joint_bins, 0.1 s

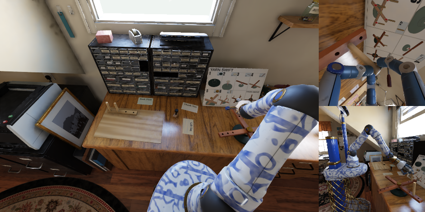R joints 26 41 7 108 7 -23 -9, 663 -231 145, 75 -29 -60, 55 -23 80, 15, tips 0 -5 131, 18 9 145, -18 8 145. Torso joints 516. Base. Camera 14 171 785, 61 16 -78, 26 -97 0

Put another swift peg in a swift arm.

128 128 128 128 128 128 128 37 128 128 128 128 128 128 128 128 128 128 128 128 128
